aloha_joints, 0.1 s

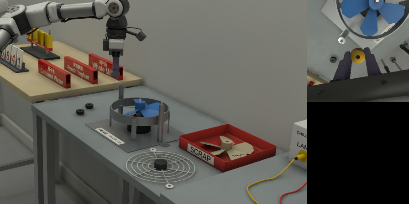R joints -27 110 77 96 68 100 -20, 685 -209 186, 0 0 -100, -80 -59 0, 27. Torso joints 543. Camera -665 -1216 667, 80 50 -33, 55 -84 5
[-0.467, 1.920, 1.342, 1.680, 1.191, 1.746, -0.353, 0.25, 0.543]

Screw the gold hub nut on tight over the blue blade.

[-0.323, 1.938, 1.385, 1.578, 1.194, 1.741, -0.397, 0.16, 0.543]
